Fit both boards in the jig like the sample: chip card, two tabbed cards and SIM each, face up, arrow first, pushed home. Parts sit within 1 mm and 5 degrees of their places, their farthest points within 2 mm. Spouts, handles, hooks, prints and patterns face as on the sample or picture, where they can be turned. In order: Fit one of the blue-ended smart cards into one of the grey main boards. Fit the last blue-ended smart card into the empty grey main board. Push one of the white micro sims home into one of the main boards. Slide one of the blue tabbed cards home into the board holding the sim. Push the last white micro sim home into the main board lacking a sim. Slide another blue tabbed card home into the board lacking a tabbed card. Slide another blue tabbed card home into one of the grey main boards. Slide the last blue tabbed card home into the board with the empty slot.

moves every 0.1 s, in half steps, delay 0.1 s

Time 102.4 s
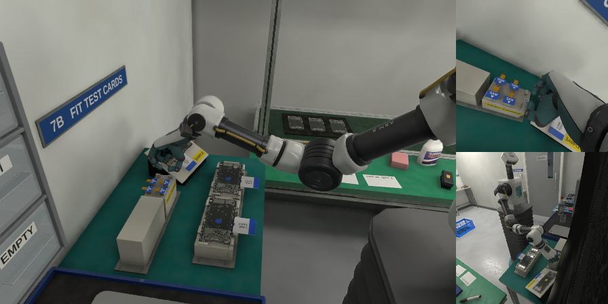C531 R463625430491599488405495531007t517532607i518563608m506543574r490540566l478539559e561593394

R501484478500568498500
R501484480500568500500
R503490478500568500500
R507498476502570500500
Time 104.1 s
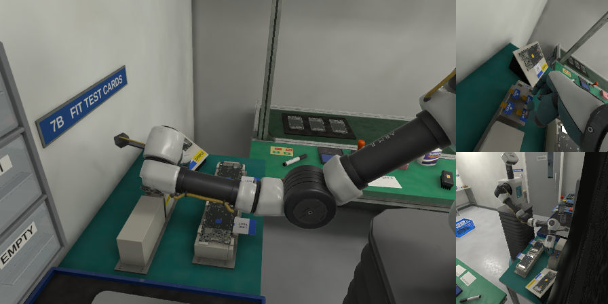C531 R466625418486599510513492599007t517532607i518563608m506543574r490540566l478539559e546591365

R486506502
R492506500
R498508500
hold
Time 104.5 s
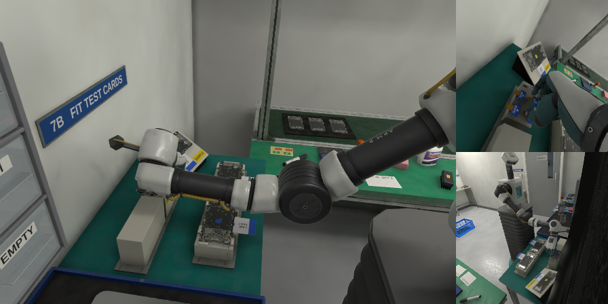C531 R463627418486599510513492599007t517532607i518563608m506543574r490540566l478539559e543589365

R502498498
hold
hold
hold
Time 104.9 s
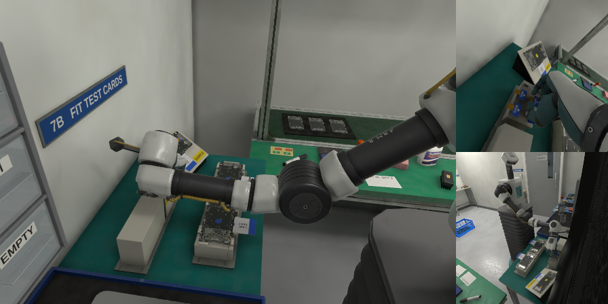C531 R463627419486599510513492599007t517532607i518563608m506543574r490540566l478539559e543589365

hold
Rt500504500i500495500
hold
Ri501495500
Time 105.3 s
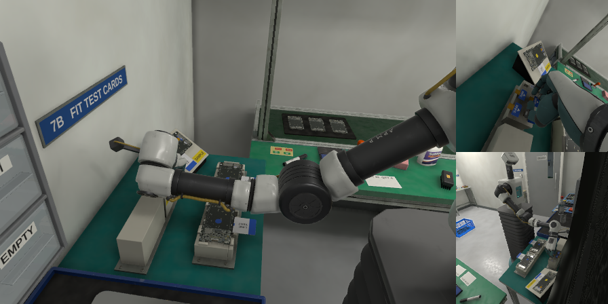C531 R463627419486599510513492599005t517532607i518562608m506543574r490540566l478539559e543589365

Rt500502500i501495500
Rt500502500i501495500
Ri500495500
Rt500499499i500498499
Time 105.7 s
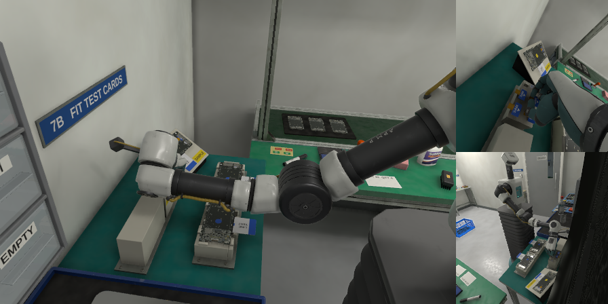C531 R463627419486599510513492599000t517536607i519556609m506543574r490540566l478539559e543589365

Rt500500498i500498498m500500498r500500498l501500499
Rm500500497r500500497l501500498
Rt500503499i500497499m500500497l500500497
Rm500500497r500501498
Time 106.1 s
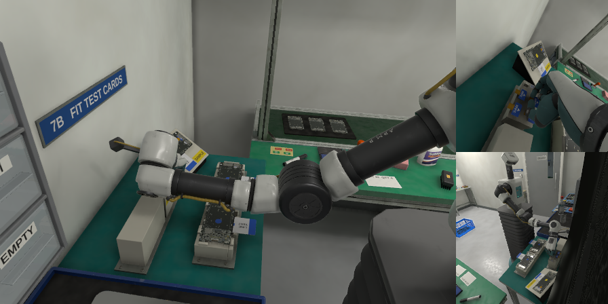C531 R463627419486599510513492599000t517535606i519554608m506544572r490540564l479539558e543589365

hold
hold
R502486498
R506474500500498500500
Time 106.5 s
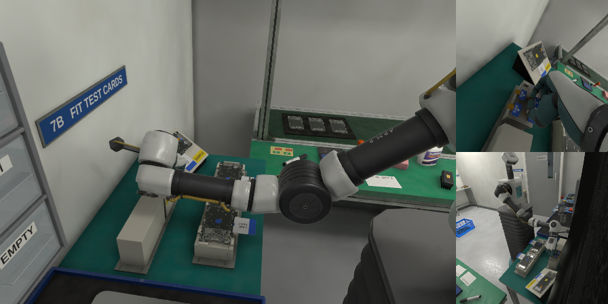C531 R463627419486599510513492599000t517535607i519554608m507544569r490541562l478539556e543589365

R522470511500480500500
R541472523502458500500
R557474534502442500500
R563472538502434500500
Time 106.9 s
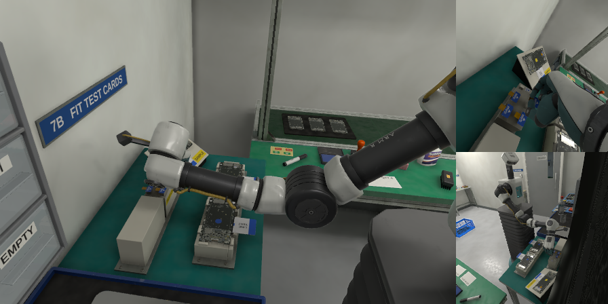C531 R467623421485599508498492600000t517535607i519554609m507544569r490541562l478539556e550594367

R559482534502430500500
R553496530504430500500
R549504528504430500500
R547504528502430500500
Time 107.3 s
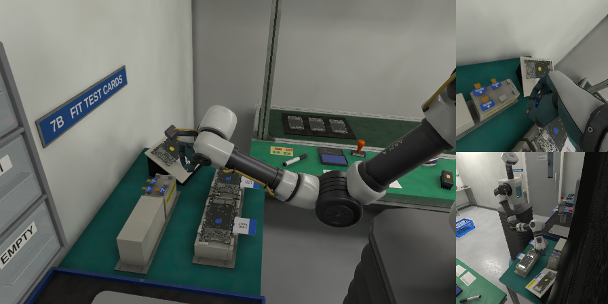C531 R479620429483599501451490587000t517535607i519554609m507544569r490541562l478539556e570604381

R547502528502428500500
R547504528502430502500
R547504528500430502500
R547506528500432500500
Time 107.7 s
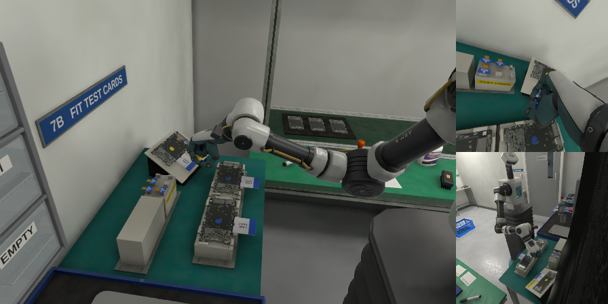C531 R487622434484599496418489557000t517535607i519554609m507544569r490541562l478539556e592600404

R547508530500436500500
R549516532500438500500
R555530536502440500500
R559544540502444500500
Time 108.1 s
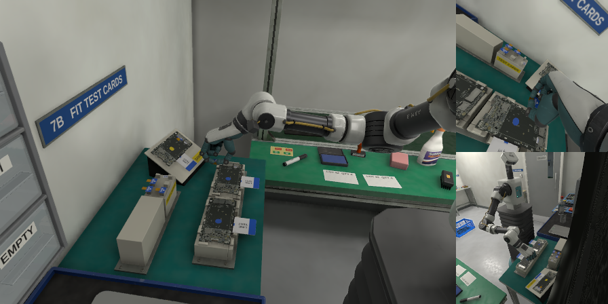C531 R499625440488599489401489506000t517535607i519554609m507544569r490541562l478539556e606582424

R547544530500462500500
R522534513498482502500
R506520500
R500508496
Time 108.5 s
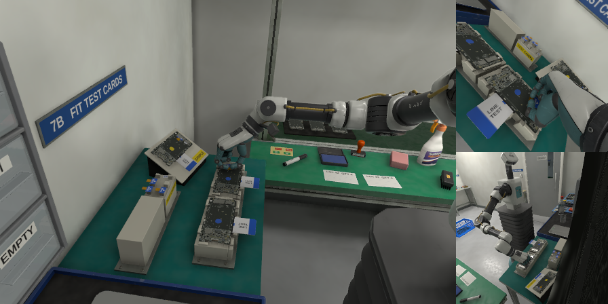C531 R508634446491599487403488478000t517535607i519554609m507544569r490541562l478539556e608576428

hold
hold
hold
R500498500504496502500
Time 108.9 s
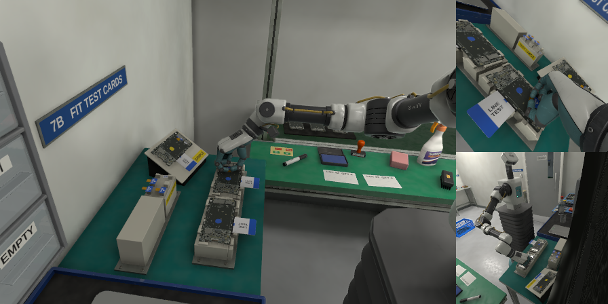C531 R508635446491599486403488477000t517535607i519554609m507544569r490541562l478539556e607577428

R502500504508492504500
R502500506498492502500
R502500508482496497500
R500498504482500495500
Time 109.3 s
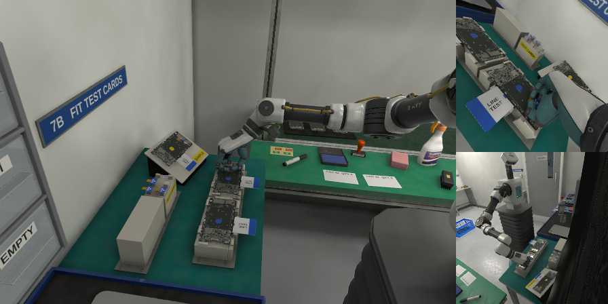C531 R508636447490598485405486473000t517535607i519554609m507544569r490541562l478539556e606577428

R500498502496500498500
R502498500504502498500
R502498498504504496500
R502498498502508496500
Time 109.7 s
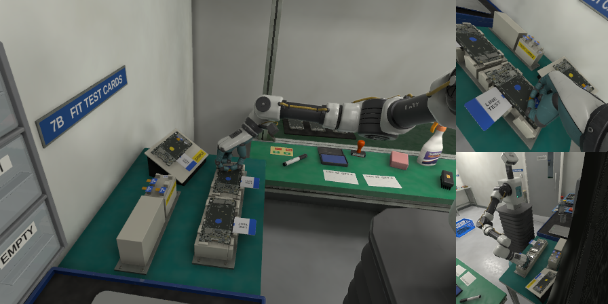C531 R508636448492598481404487474000t517535606i519554609m507544569r490541562l478539556e603577427

R500496498502516496500
R500496498502522498500t501502499r500500499l501501499
R498496498502522500500
R498498500502524498500
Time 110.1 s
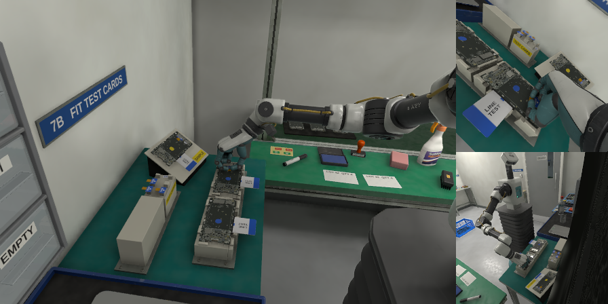C531 R508636448492598484402490486000t517535607i519554609m507544569r490541562l479540556e606577427

R498498500500526498500
R498498500500526498500
R498498502500526498500
R498498502500524498500
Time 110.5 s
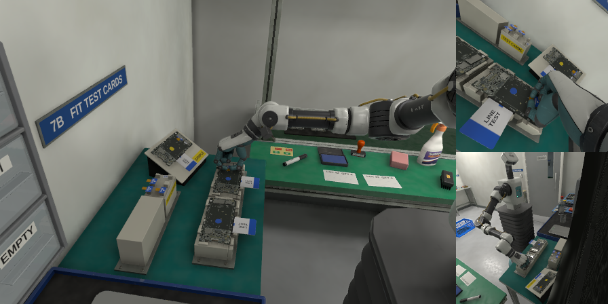C531 R508636449491599485400492504000t517535606i519554609m507544569r491541561l479540555e609578427

R498498502500518498500
R500496502500510498500
R500496500500504500500
hold
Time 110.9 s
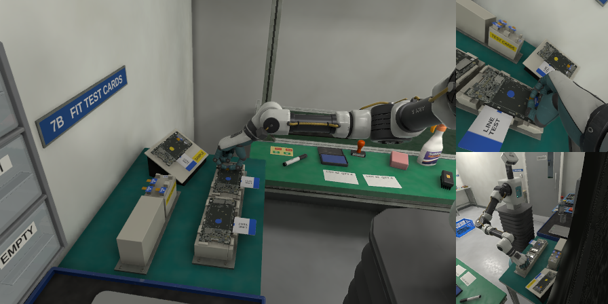C531 R507636450491599486401493515000t517535606i519554609m507544569r491541561l479540555e610579426

hold
hold
R500498496
R500498494
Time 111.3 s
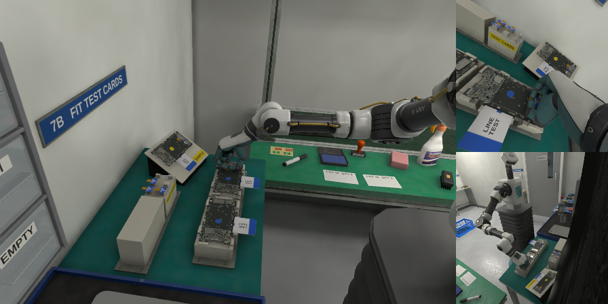C531 R507636450490599486401493515000t517535606i519554609m507544569r491541561l479540555e611579426

R498496492
R498496492
R498496490
R498496490
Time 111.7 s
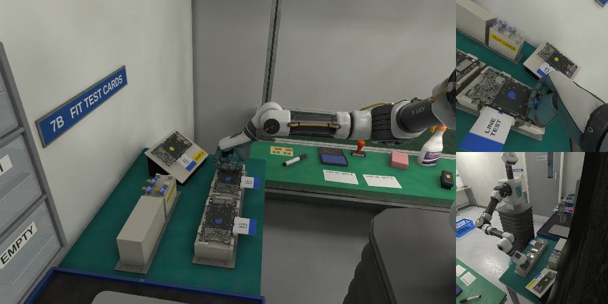C531 R507636449490599486401493515000t517535607i519554609m507544569r491541561l479540555e611580425

R498496490
R498496492
R498496494
R500496496
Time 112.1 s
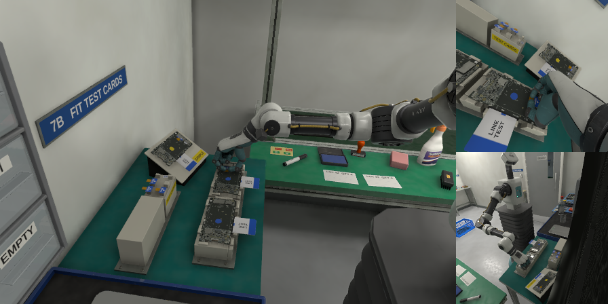C531 R507636447490599486401492515000t517535607i519554609m507544569r491541561l479540555e611580425

hold
hold
R502496496500490500500
R502496496500480502500
R504494496498468502500
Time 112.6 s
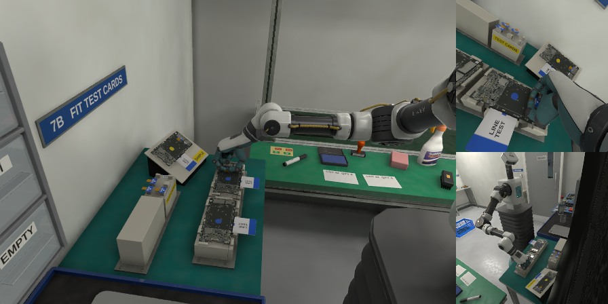C531 R507636447491599486401493513000t517535607i519554609m507544569r491541561l479540555e611580425

R506494494496460504500
R504494494498464504500
R502494496498474504500
R502494496498486502500
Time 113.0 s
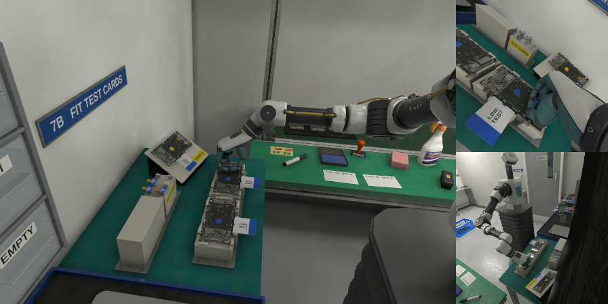C531 R508635447492598482401490488000t517535607i519554609m507544569r491541561l479540555e607577427

R502496496
hold
hold
hold
hold
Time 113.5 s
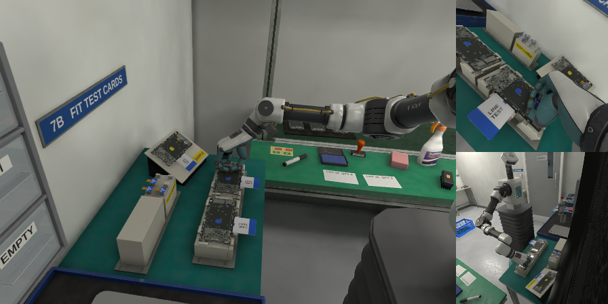C531 R508635446493598481402489482000t517535607i519554609m507544569r491541561l479540555e606577427

R500498500
hold
R500498498
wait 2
R500496498502498500500
R502498500504498502500
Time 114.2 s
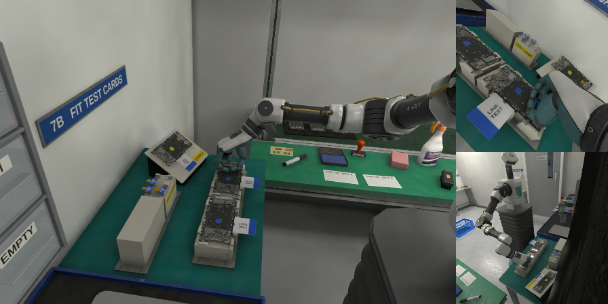C531 R508635446493598481402489482000t517535607i519554609m507544569r491541561l479540555e606577427

R502500504502498504500
R502502506490500500500
R500498506478500497500
R500498504484500495500
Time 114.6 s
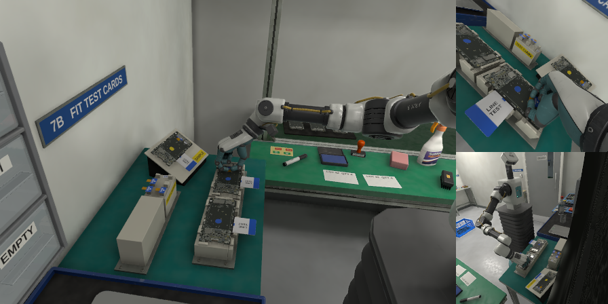C531 R508636447492597479402488482000t518535606i519554609m507544569r491541561l479540555e605577427

R500498500498500498500
R502498498504502498500
R504498498504504496500
R502498498504512496500
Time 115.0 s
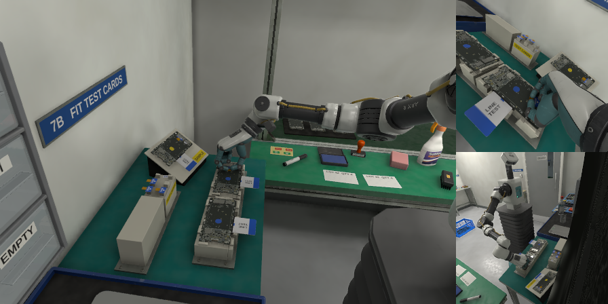C531 R508636448494596474402489483000t518535606i519554609m507544569r491541561l479540555e603578427

R500498498504518496500
R500498500502522498500
R500498500500524498500
R498498500500526498500
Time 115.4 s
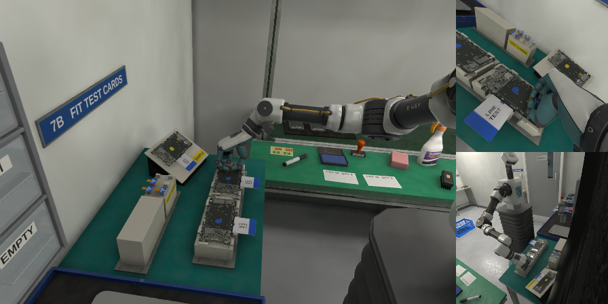C531 R508636448493597477401492493000t517535606i519554609m507544569r491541561l479540555e606577427

R498498500500526498500
R498498500500526498500
R500498502500524498500
R498498502500522498500
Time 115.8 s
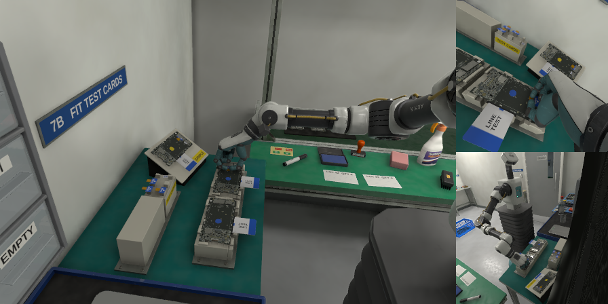C531 R508636449491597478401493512000t517535606i519554609m507544569r491541561l479540555e610578427

R498498504500516498500
R500498502500510500500
hold
hold
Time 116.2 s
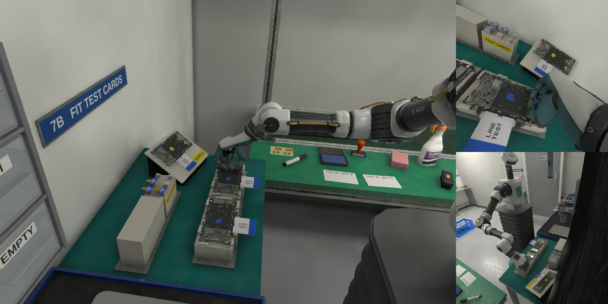C531 R507636450489597479403494524000t517535606i519554609m507544569r491541561l479540555e611579426

Rt500501499
Rt500501500i500499500
Rt500499500i500501500
Rt500496501i499504500
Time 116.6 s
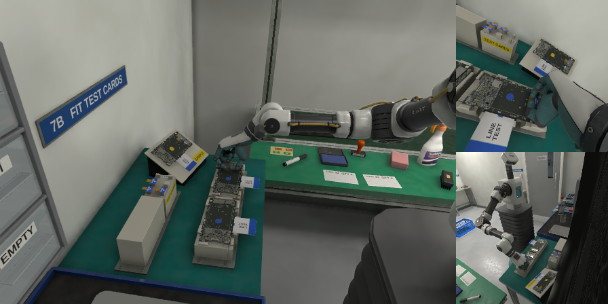C531 R507636450489597479403494525000t517535606i519554609m507544569r491541561l479540555e611579426

Rt500495501i499505500
Rt500496500
hold
Rt500497500
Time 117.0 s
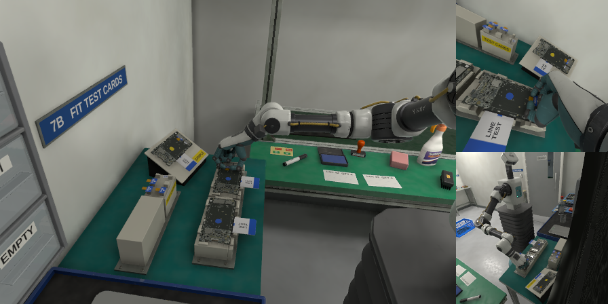C531 R507636450489597479403494525005t518531606i518559609m507544569r491541561l479540555e611579426

hold
hold
R500498496502498498500
R500498496504492496500
R498496496508488492500
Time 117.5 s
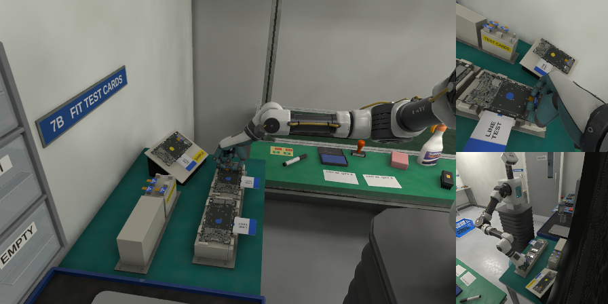C531 R508636450490597480403495523007t518530606i518559609m507544569r491541561l479540555e611579426

R498496496510484490500t499499501
R498496496510484490500t500501501
R498498496506490494500t500503500
R500500498
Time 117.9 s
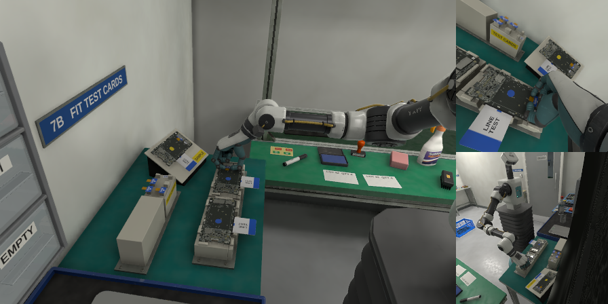C531 R507636450498599486401500513007t517530607i518559609m507544569r491541561l479540555e607581425

R502500502t500502500
R502500504t500501500
R502498506
R502498506
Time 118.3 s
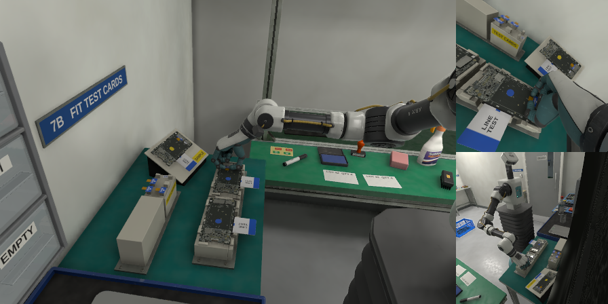C531 R507636450498599486401500512004t517532606i518559608m507544569r491541561l479540555e606581424

R502498506
R502498504
R502498504
R500498504
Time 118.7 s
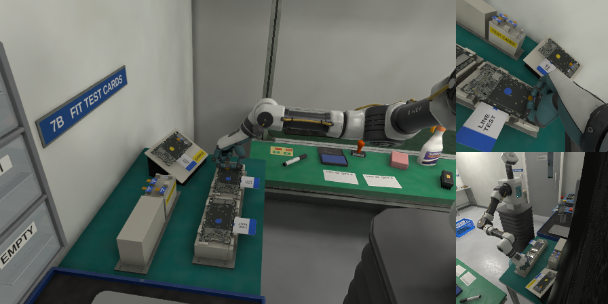C531 R508636452498599486401500512004t517533606i518559608m507544569r491541561l479540555e606581425

R500498506
R500498504
R502498504
hold
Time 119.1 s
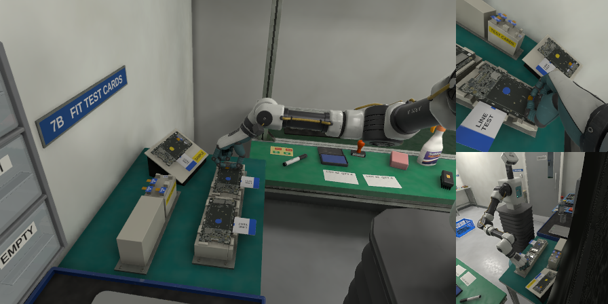C531 R508636453498599486401500512004t518532606i518558608m507543569r491541561l479540555e606581425

Ri500502501
hold
Rt499499500i499506501m500500501r500500501l500500501
R500498498i498507500m500500503r500500502l500500502
R500496494t499498500m500500504
R498492492i498505500m500500502r499500502l500500502
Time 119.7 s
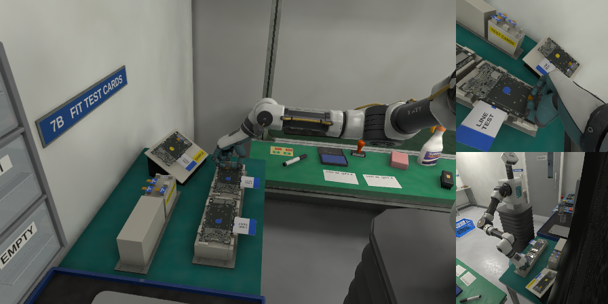C531 R508636453498599486401500512006t517532606i518562608m507543571r491541563l479540557e606581425

R498486494t500499500i499503500m500500502r499500502
R500482498i500499500l500500501
R502478504t500501500i500497500r500500502l500499501
Rr500499501
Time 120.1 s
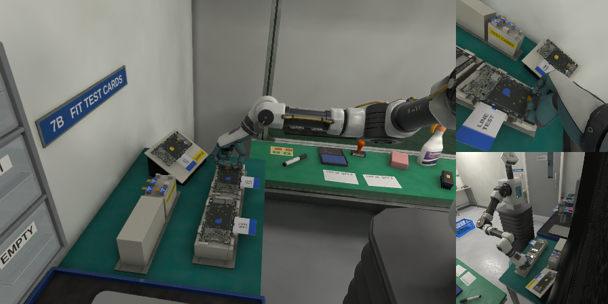C531 R508634453498599486401500512009t517531606i517565608m507543574r490541565l479540558e607579426

hold
Rl501500501
hold
R494492496502504500500
R473474483502524500500t501502499i501495498l500500499
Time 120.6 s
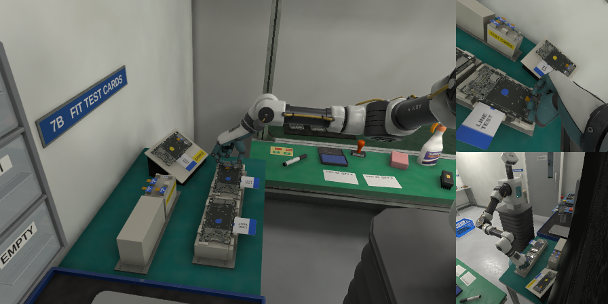C531 R508633453498599486401500513006t517532606i518563608m507543574r490540566l479539560e607578427

R449456468500546500500t500501500i500498500l500499500
R435450460500562500500t501504498i501495498m500500499r500500499l500500499
R431456460500568500500t500499500i500500501m500500501r500500501l500500501
R431468462500572500500t500500501
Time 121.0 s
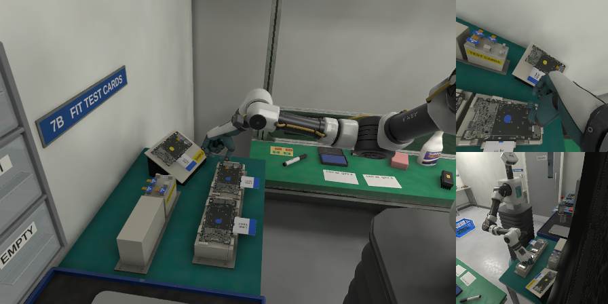C531 R497625447494599488411500546002t518534605i518559607m507543573r490540565l479539559e600587420

R437480464502574500500r500500501
R439486462502576500500i500501500
R439488462500576500500
R437488462500574498500
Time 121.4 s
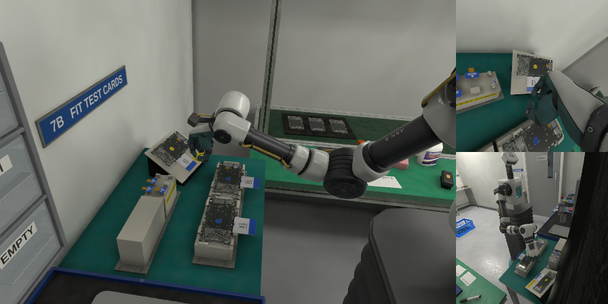C531 R485621441488599492441500581003t518534607i518560608m507543575r490540566l478539560e577600398

R437490462500572498500
R437502460502564498500
R435516460502556500500
R445522464502542500500
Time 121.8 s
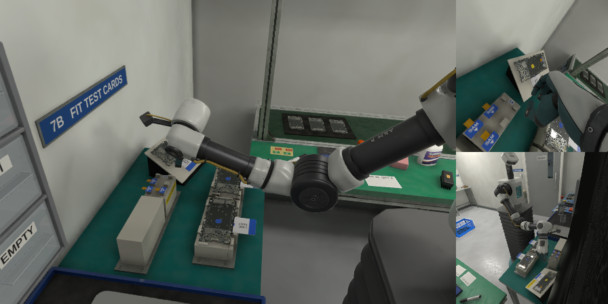C531 R470621433486599499494500600004t518534607i518561608m507543575r490540566l478539560e553594380

R467520477502526500500
R486518490500512500500
R498508496
hold
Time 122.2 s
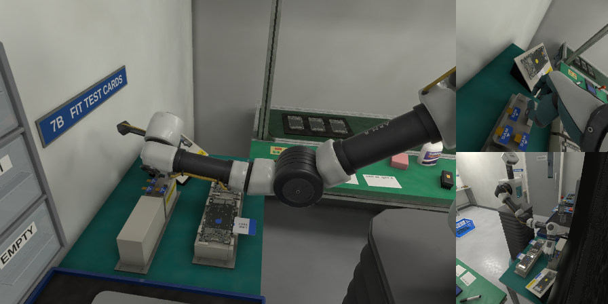C531 R463626429486599502511500599004t518534607i518561608m507543575r490540566l478539560e542586373

hold
hold
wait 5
R502498498
R502500498502502500500
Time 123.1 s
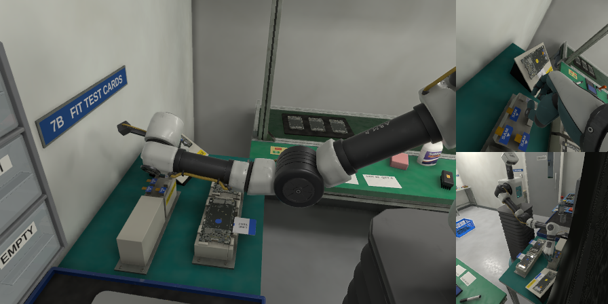C531 R463626429486599501510500599004t518534607i518561608m507543575r490540566l478539560e542586373

R502502498
R502504496
R502506496
R502508496500502500500
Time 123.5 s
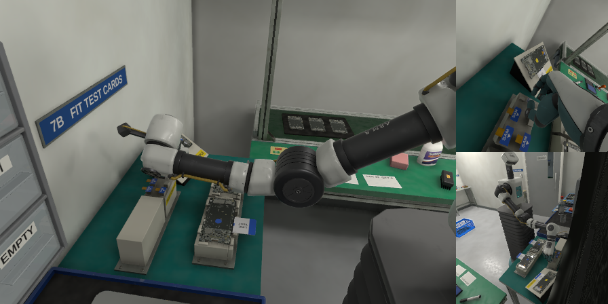C531 R463627429486599502511499599004t518534607i518561608m507543575r490540566l478539560e542586373

R502506498
R502504498
R502502498
R502500498
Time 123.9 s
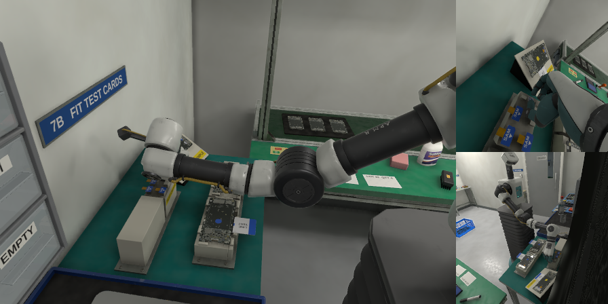C531 R463629429486599502512499599004t518534607i518561608m507543575r490540566l478539560e542586373

R502498498
hold
Rt500499500
hold
Rt500499499
hold
R502498496
hold
R502500498
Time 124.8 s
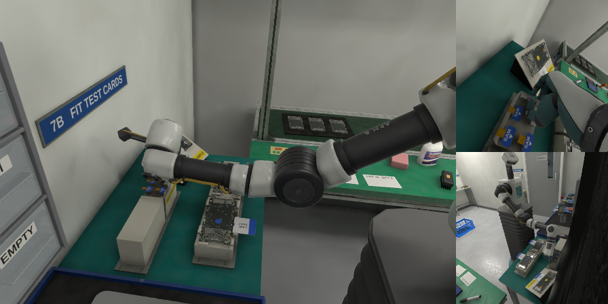C531 R463630429486599502512499599004t518533606i518561608m507543575r490540566l478539560e542586373

R502500498t499500501
hold
R502498498
hold
R502496498
